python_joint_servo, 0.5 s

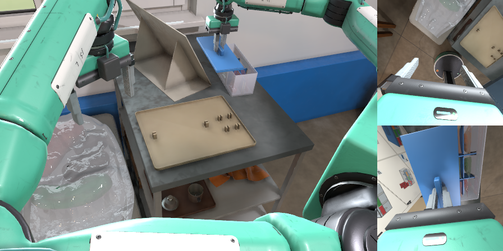R joints 96 44 -97 71 -85 88 -120, 715 -365 972, 0 -1 -100, -54 -84 0, 13. L joints 114 51 -90 104 -70 104 -125, 538 267 1159, 0 0 -100, 0 -100 0, 110. Torso joints 603. Base. Camera 127 510 1530, 46 -57 -68, -75 -66 5
right.servo_j([1.673, 0.766, -1.696, 1.241, -1.492, 1.539, -2.097])
right.gripper.move(0.013)
left.servo_j([1.996, 0.892, -1.579, 1.811, -1.230, 1.816, -2.181])
left.gripper.move(0.110)
torso.move(0.603)
base.move(0.000, 0.000, 0.000)

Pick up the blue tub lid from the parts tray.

right.servo_j([1.666, 0.809, -1.705, 1.250, -1.511, 1.543, -2.132])
right.gripper.move(0.000)
